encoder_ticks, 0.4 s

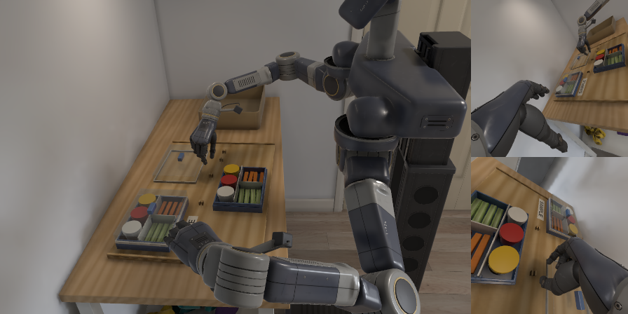R joints 51 84 -96 80 112 -56 -49, 530 -177 88, 0 0 -100, 37 93 0, 15, tips 15 25 125, 15 68 126, 7 43 75, -10 40 66, -21 39 60. L joints -91 -65 132 79 113 -97 -58, 403 438 249, 26 -31 -91, -59 70 -41, 96, tips 15 12 123, 21 -106 124, 4 -106 125, -13 -107 122, -28 -104 102. Torso joints 542. Base. Camera 230 926 788, 15 -84 -52, -99 -14 -6
2628,3000,953,2960,3324,1416,1492,15,15,25,125,15,68,126,7,43,75,-10,40,66,-21,39,60,1016,1303,3551,2950,3332,939,1388,96,15,12,123,21,-106,124,4,-106,125,-13,-107,122,-28,-104,102,542,0,0,2048

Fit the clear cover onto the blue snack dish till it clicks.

2629,3043,905,2974,3257,1532,1716,15,15,26,125,15,68,126,6,43,75,-10,40,67,-21,39,59,1016,1302,3551,2950,3333,939,1389,96,15,12,123,21,-106,124,4,-106,125,-13,-107,122,-28,-104,102,541,0,0,2048
